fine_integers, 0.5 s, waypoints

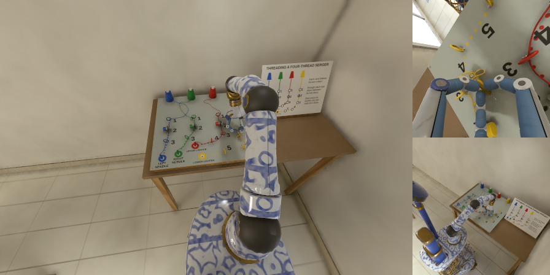R 525 -94 809, -46 -14 -88, 84 26 -48, 10, tips 0 -12 131, 12 6 133, -12 6 132. Base. Head -6 51. Camera 15 142 1426, 62 -7 -78, -11 -99 0
52464,-9429,80876,-16506,-22508,5704,974,0,-1176,13131,1217,635,13261,-1181,572,13178,0,0,0,-1133,8975

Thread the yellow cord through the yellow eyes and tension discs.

50939,-9079,80145,-18814,-19998,5058,719,0,-1170,13129,995,565,13134,-983,624,13114,-16,15,1,-1115,8973
